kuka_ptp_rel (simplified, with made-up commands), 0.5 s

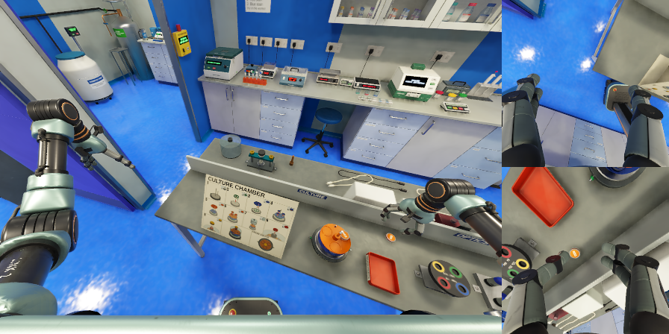R joints -5 64 87 65 -83 -33, 402 -565 173, 0 0 -100, 86 52 1, 48, tips 0 -33 146, 12 32 147, -12 31 147. L joints 44 40 71 32 -113 76, 564 533 336, 9 3 -100, 0 -100 -3, 126, tips 0 75 145, 12 -74 147, -12 -74 147. Torso joints 928. Base. Head 0 48. Camera 133 0 808, 67 0 -75, 0 -100 0

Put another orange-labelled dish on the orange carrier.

R: PTP_REL {A1 15.04, A2 -10.12, A3 -26.68, A4 -10.95, A5 1.43, A6 -45.10}
R: GRIP(48.0)
L: PTP_REL {A1 0.04, A2 -0.02, A3 -0.10, A4 -0.04, A5 0.04, A6 -0.05}
